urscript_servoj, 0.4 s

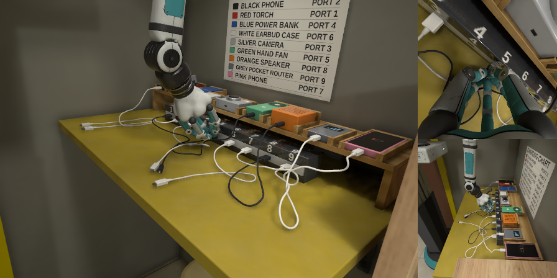R joints 17 70 117 -13 -41 98, 530 -100 43, 57 -1 -82, -18 -98 -11, 9, tips 0 -13 148, 10 -3 147, 8 11 147, -7 10 147, -11 -4 147. Torso joints 964. Base. Camera 27 -681 300, 62 71 -34, 77 -64 5
servoj([0.2903, 1.2179, 2.0345, -0.2330, -0.7190, 1.7158])
rq_move(241)
set_thumb([0.000, -0.013, 0.148])
set_index([0.010, -0.003, 0.147])
set_middle([0.008, 0.011, 0.147])
set_ring([-0.007, 0.010, 0.147])
set_little([-0.011, -0.004, 0.147])
set_torso([0.964])
set_base([0.000, 0.000, 0.0000])

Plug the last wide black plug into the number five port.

servoj([0.2971, 1.2409, 2.0312, -0.2454, -0.8084, 1.7194])
rq_move(255)
set_thumb([0.000, -0.010, 0.147])
set_index([0.010, -0.003, 0.146])
set_middle([0.006, 0.008, 0.146])
set_ring([-0.005, -0.002, 0.141])
set_little([-0.002, 0.005, 0.141])
set_base([0.000, 0.000, 0.0001])
